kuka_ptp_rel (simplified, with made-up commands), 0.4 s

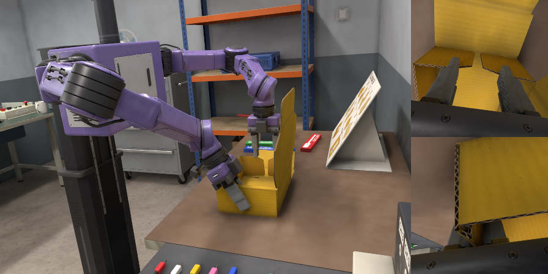R joints 92 38 57 118 -118 -73 120, 479 -119 32, 50 1 -86, -1 100 1, 14. L joints 87 38 79 102 -67 -93 3, 483 119 85, 1 0 -100, 100 0 1, 53. Torso joints 725. Base. Camera 730 -882 443, -39 88 -27, 92 38 -9

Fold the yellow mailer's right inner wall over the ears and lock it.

R: PTP_REL {A1 -1.22, A2 -0.90, A3 -0.42, A4 -1.97, A5 -1.28, A6 1.40, A7 -0.25}
R: GRIP(9.9)
L: PTP_REL {A1 -0.06, A2 -0.25, A3 0.03, A4 -0.49, A5 0.17, A6 -0.05, A7 -0.24}
L: GRIP(55.1)
